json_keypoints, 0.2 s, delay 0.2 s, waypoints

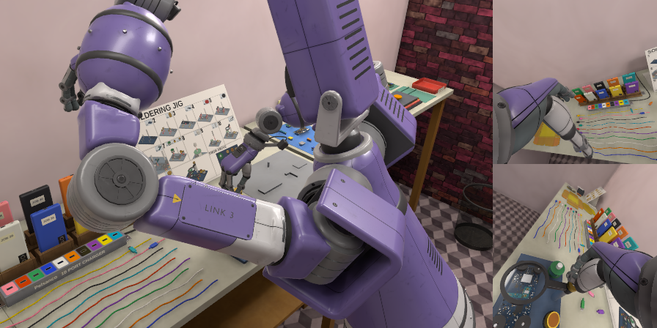R 371 -290 128, 0 2 -100, 66 75 1, 0, tips 27 51 118, 23 57 125, 5 56 123, -11 43 56. L 465 111 540, 0 0 -100, -100 0 0, 96, tips 15 12 123, 21 -106 124, 4 -106 125, -13 -107 122. Base. Camera -5 725 877, 28 -81 -52, -94 -34 3
{"right": {"points": [370.7, -292.1, 248.1, 364.1, -297.5, 128.0, 377.3, -282.5, 128.3], "thumb": [27.2, 50.9, 117.8], "index": [23.2, 56.5, 124.6], "middle": [5.3, 56.0, 123.2], "ring": [-10.7, 42.7, 55.9]}, "left": {"points": [464.7, 111.5, 660.4, 406.9, 111.1, 540.3, 522.9, 110.9, 540.4], "thumb": [15.1, 12.0, 123.1], "index": [21.1, -105.7, 124.2], "middle": [4.0, -106.2, 125.3], "ring": [-12.5, -106.9, 121.5]}, "base": [0.0, 0.0, 0.000]}

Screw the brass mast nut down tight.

{"right": {"points": [368.6, -297.1, 248.2, 361.8, -304.1, 128.1, 375.4, -288.8, 128.2], "thumb": [19.2, 41.1, 121.2], "index": [23.1, 58.6, 124.2], "middle": [6.1, 59.6, 123.2], "ring": [-9.7, 41.7, 60.9]}, "left": {"points": [464.7, 110.7, 660.9, 406.7, 110.6, 540.9, 522.7, 110.5, 540.9]}, "base": [-0.4, -0.4, 0.000]}
